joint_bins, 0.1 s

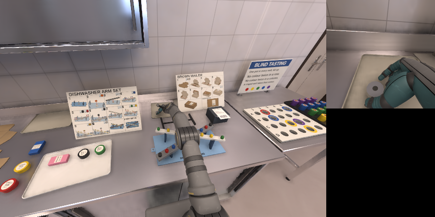R joints 3 65 -2 46 41 23 6, 765 32 20, 29 57 -77, 89 -45 0, 28, tips 13 11 105, 13 67 105, 5 37 62. Torso joints 518. Base. Camera 25 142 620, 78 -16 -61, -20 -98 0

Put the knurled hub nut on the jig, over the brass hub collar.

128 128 128 128 128 127 128 62 128 129 128 128 127 128 128 128 128 128 128 128 128
